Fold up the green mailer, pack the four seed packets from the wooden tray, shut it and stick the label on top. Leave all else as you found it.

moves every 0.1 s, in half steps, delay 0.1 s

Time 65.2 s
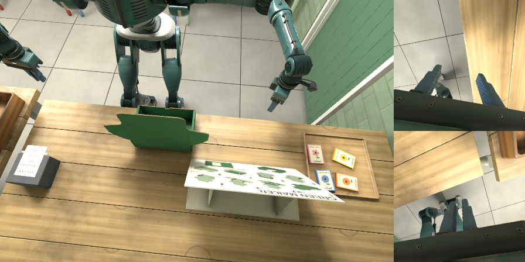C567 R351667376500600500403500524012e303612433 L585681361499600500458499409074e566623434

L575504519501472499500
L542502509500484497500
L513500502499494499500
hold
hold
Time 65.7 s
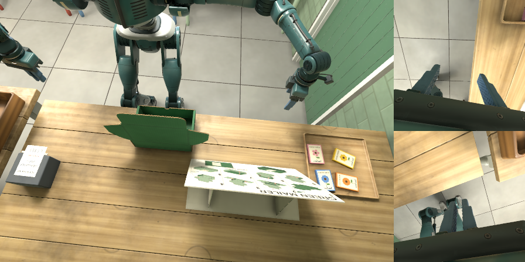C567 R351667376500600500403500524012e303612433 L595682363500600500471500404074e566623432

L500500500
hold
R500498500
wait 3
B500501500
B501503499
B501507497
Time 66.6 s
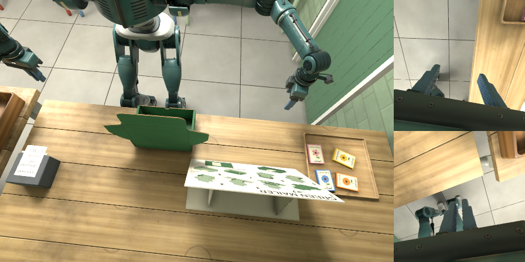C567 R352667376500600500403500524012e303612433 L596682363500600500471500404074e567623432

B502511496
B502515495
B503518494
B504521493
B504524492
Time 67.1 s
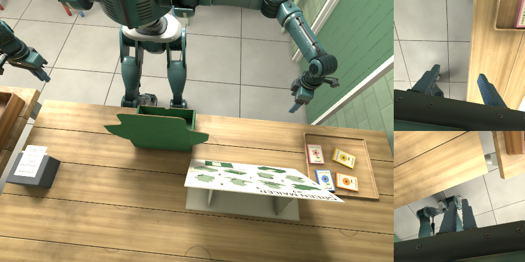C567 R358667376500600500403500526012e311612433 L601682358500600500469500405074e574623427

B505527491
B505530490
B506532489
B506533489
B506535488
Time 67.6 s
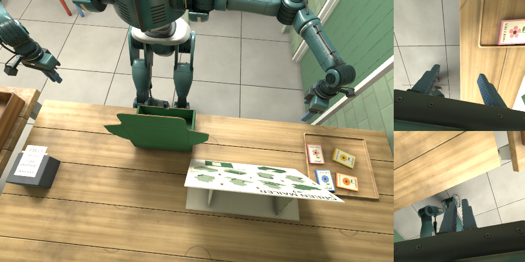C567 R370667375500600500404500529012e326612434 L613682348500600500465500406074e589623418

B506536488
B507537488
B507538488
B507538487
B507537487
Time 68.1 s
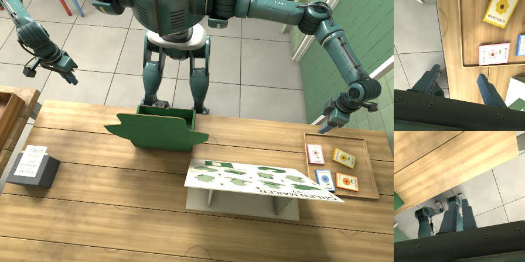C567 R386667372500600500406500534012e346612434 L628682334500600500461500408074e607623405

B506537487
R500500500 B506536488
B506534489
B506532489
B505530490
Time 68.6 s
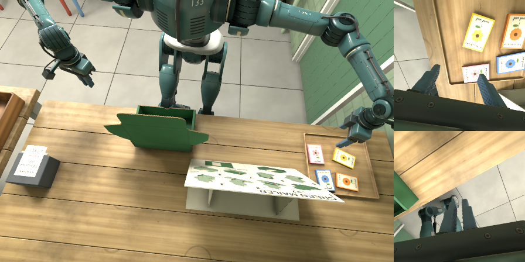C567 R403667369500600500408500539012e363612433 L642682319500600500456500410074e624623392

B505528490
B505525491
B504522492
B503520494
B503516495
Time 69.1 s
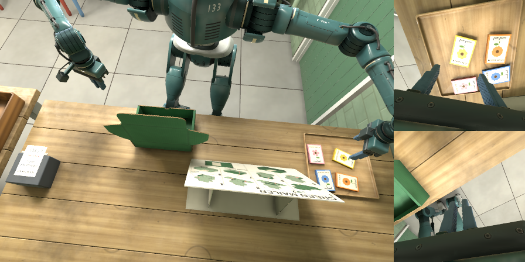C567 R413667367500600500409500542012e376612432 L650682309500600500453500412074e635623383

B502512496
B501509497
B501506498
hold
hold
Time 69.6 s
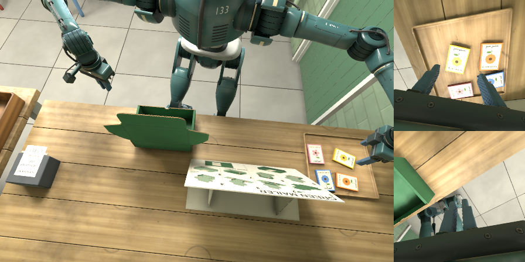C567 R417667366500600500409500543012e380612431 L653682306500600500452500412074e638623379

hold
hold
hold
L500538503
L500574508
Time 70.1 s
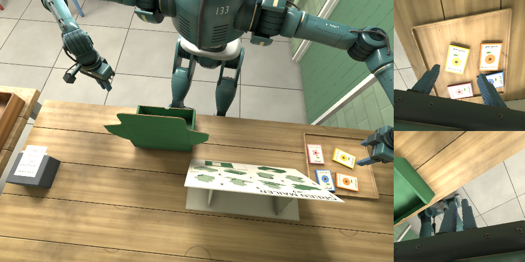C567 R417667366500600500409500543012e380612431 L653683306500600499452499412074e638623379

L500580508
L500564506
L500546503
L501534501
L500528500
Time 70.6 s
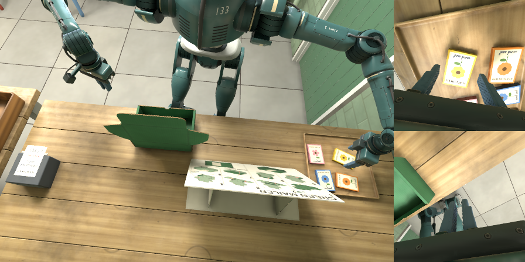C567 R417667366500600500409500543012e380612431 L653700307500600500452500412074e637625378

L500526500
L500516500
hold
hold
L500500500500498500496
